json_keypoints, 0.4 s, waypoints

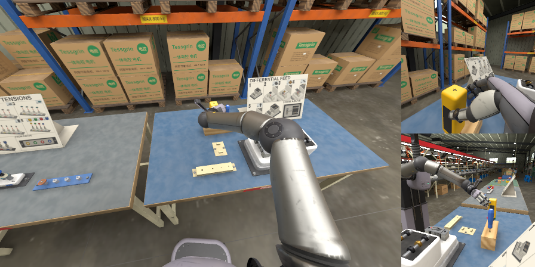R 724 -46 207, 76 19 -62, 41 -89 22, 44, tips 18 10 107, 18 69 107, 2 64 107, -12 60 103. Base. Camera 131 3 653, 67 3 -74, 5 -100 0
{"arm": {"points": [632.3, -69.2, 281.4, 710.6, -18.1, 199.7, 736.4, -74.5, 213.9], "thumb": [18.0, 10.0, 106.7], "index": [18.1, 68.6, 106.6], "middle": [2.0, 64.0, 106.9], "ring": [-11.8, 60.0, 103.4]}, "base": [0.0, 0.0, 0.000]}

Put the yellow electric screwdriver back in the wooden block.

{"arm": {"points": [585.7, -81.7, 319.5, 658.8, -20.0, 234.9, 694.3, -97.6, 254.2], "thumb": [13.6, 0.0, 104.5], "index": [18.1, 79.3, 104.9], "middle": [3.0, 79.0, 104.9], "ring": [-11.1, 78.5, 101.9]}, "base": [0.0, 0.1, 0.000]}
